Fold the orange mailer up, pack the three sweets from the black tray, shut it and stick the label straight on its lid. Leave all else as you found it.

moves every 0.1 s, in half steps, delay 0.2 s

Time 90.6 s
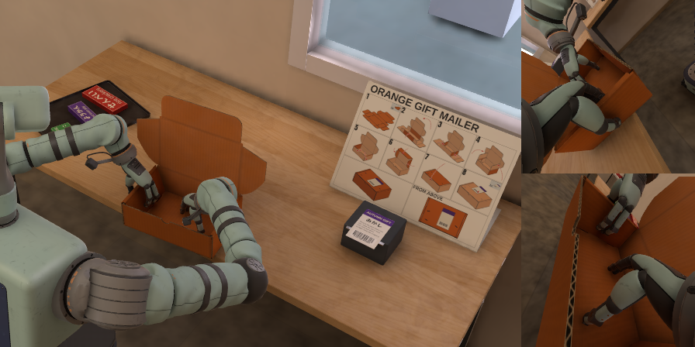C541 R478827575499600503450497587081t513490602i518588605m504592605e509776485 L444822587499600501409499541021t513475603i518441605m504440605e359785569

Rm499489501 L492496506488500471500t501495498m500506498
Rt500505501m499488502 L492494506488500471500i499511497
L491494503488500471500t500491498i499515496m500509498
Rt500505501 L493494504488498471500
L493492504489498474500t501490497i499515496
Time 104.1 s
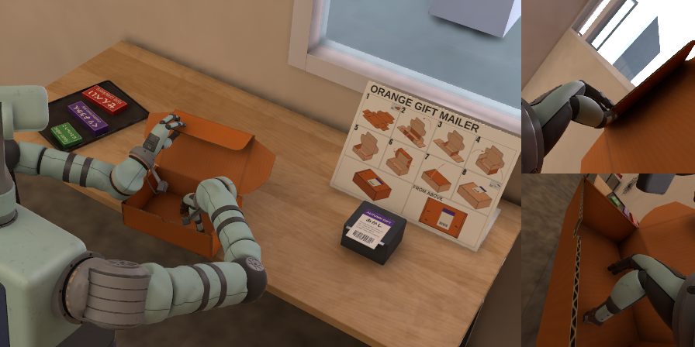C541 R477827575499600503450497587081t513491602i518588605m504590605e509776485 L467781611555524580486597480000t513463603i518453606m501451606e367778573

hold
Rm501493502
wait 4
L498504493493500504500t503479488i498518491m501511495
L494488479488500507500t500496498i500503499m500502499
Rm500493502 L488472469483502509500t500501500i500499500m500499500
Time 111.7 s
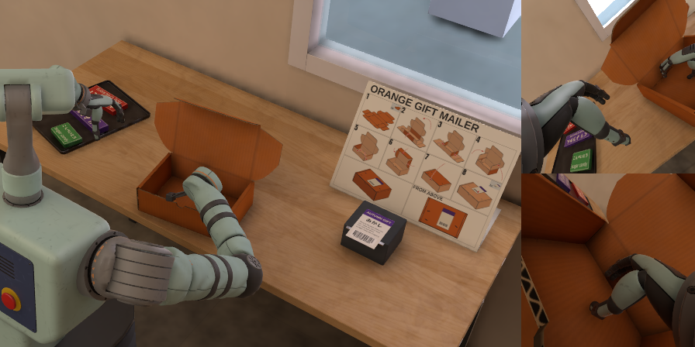C541 R481825600500597524500476597054t512506603i517571605m503574606e508788498 L423784611518598496443507418070t512503605i518419605m503419606e331763585

hold
Rt499501500m500502499
Rm500501499
Rt499500501m500499499
hold
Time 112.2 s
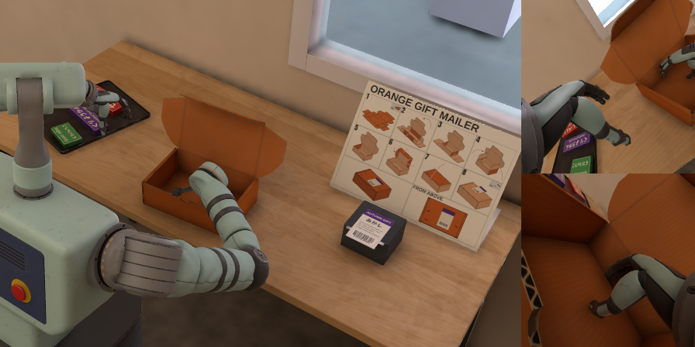C541 R484825604500597523500477597052t513508602i517571605m503574606e511788501 L426784615518598496443507418070t512503605i518419605m503419606e334763589

Rt500500501m500498500
Rt500499501
hold
hold
R499492496500500500500
R494458484
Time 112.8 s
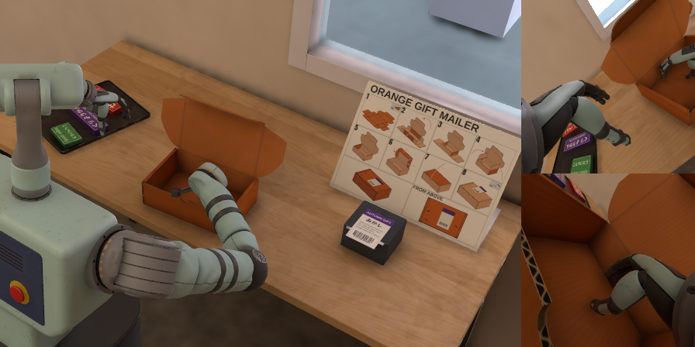C541 R484825603500597524500476597049t513510603i517571605m503572605e510788501 L426784615518598496443507418070t512503605i518419605m503419606e334763589

R488420471t500498501
R484406464t500498501
R491406460500500500500
R517418457496506501500
R547436454491512502500
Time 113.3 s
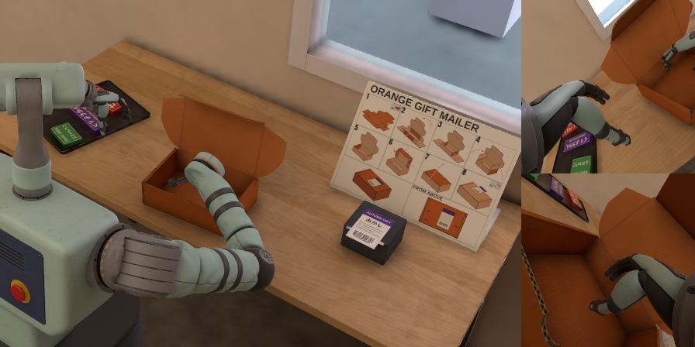C541 R481812599500597524500476597052t513507604i517571605m503572605e514785499 L426784615518598496443507418070t512503605i518419605m503419606e333763589

R569454452489514501500
R581464451487516500500e546462464
R586468450487516500500
R586470450489516501500t500503500i500497500m500497500
R588474451491514503500t500505500i500495500m500495500
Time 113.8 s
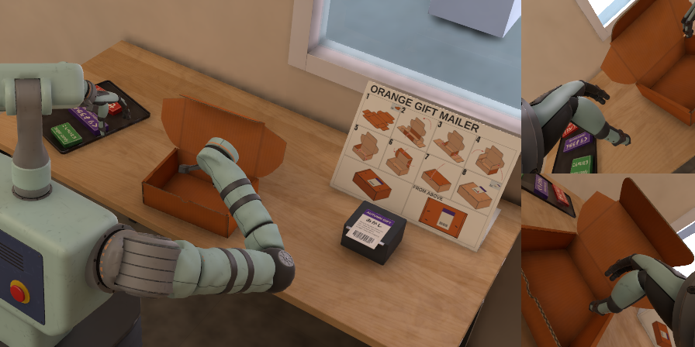C541 R494796586501599517511483598052t513507605i517571605m503572605e525777492 L426784615518598496443507418070t512503605i518419605m503419606e334763589

R587478453494508505500t500505500i500495500
R589482453496506505500t500505500i500495500m500495500
R591484454498504508500t500504500i500496500m500496500
R589484453500504508500i500498500m500499500
R589486453500504508500t501515497i500490498m500495499
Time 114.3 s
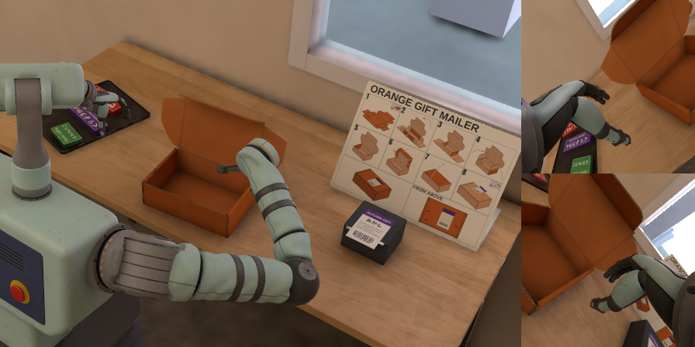C541 R518790573499599511522490597042t513512605i517566605m503567605e534769477 L426784615518598496443507418070t512503605i518419605m503419606e334763589

R589486453500502508500t500502500i500498500m500499500
R588486455500502506500t501511498i500493499m500495499e508488461
R588486455500504506500t499494501i500504501m500501501e505490468
R588486455500504508500e504488474
R588484455500504508500
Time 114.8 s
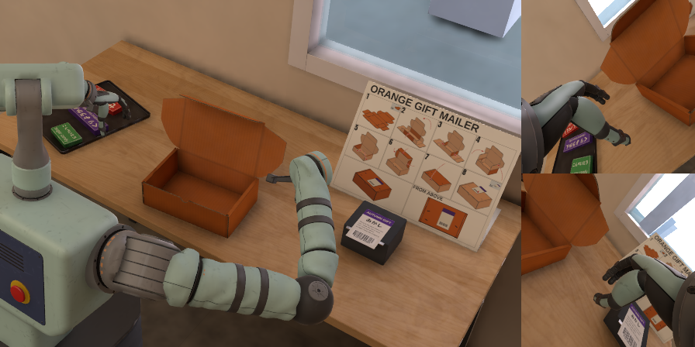C541 R543787561491599511525491596027t513521604i517559605m503562605e539764462 L426784615518598496443507418070t512503605i518419605m503419606e334763589

R581486457500504506500t500497500
R550490473
R515496490
hold
hold
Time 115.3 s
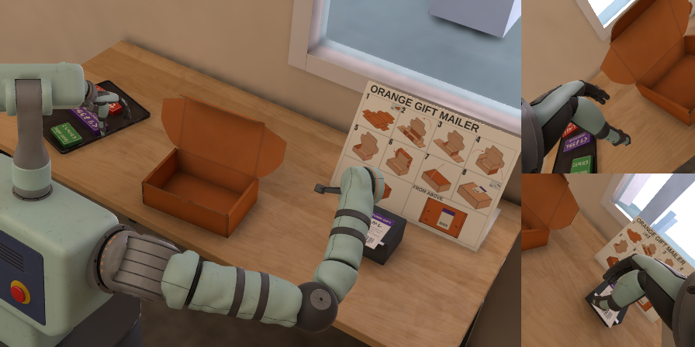C541 R564784550485598512528493596035t512516604i517562605m503563606e539760456 L426784615518598496443507418070t512503605i518419605m503419606e334763589

hold
hold
R499496498
R497494497
hold
hold
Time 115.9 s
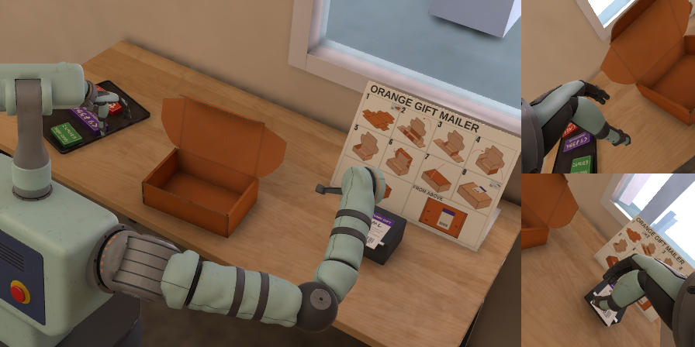C541 R564784550486598512528493596035t512516604i517562605m503563606e539760456 L426784615518598496443507418070t512503605i518419605m503419606e334763589

hold
B502503500
B509513500
B519525500
B526535501
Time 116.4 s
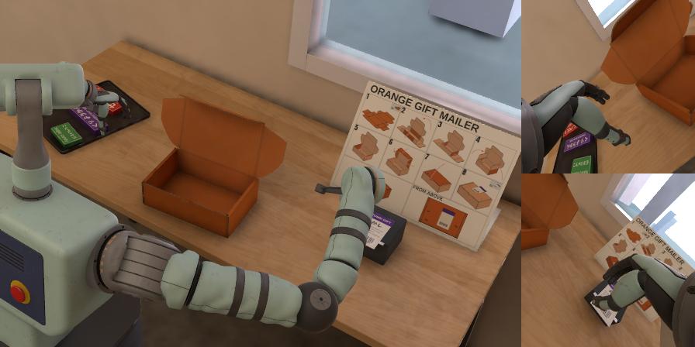C541 R564784551485598512528493596035t512516604i517562605m503563606e539760457 L426783615518598496443507418070t512503605i518419605m503419606e333763589

B530541501
B530541500
B527536500
B520526501
B510513501
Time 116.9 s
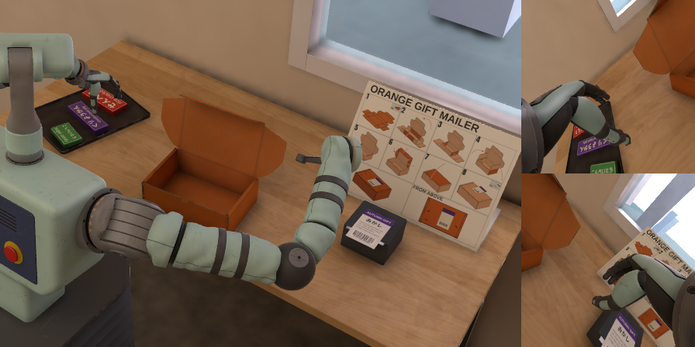C541 R554784576486598511528494596035t512516604i517563605m503563606e531760479 L416785641518598495443506418070t512503605i518419605m503419606e325763611

hold
hold
hold
hold
hold
